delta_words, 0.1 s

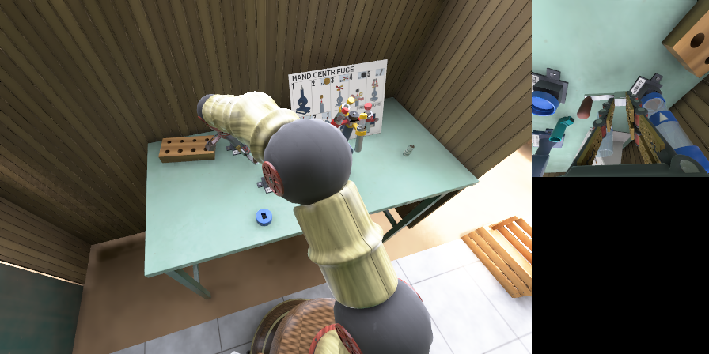R -82 644 600, 23 91 34, -70 -9 71, 21. Base. Camera 716, 0 81 58, 100 0 0

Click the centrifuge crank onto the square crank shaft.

R right 6 up 28 near 5 tipaway 2 cw 2 tipleft 7 close 8 B500500500
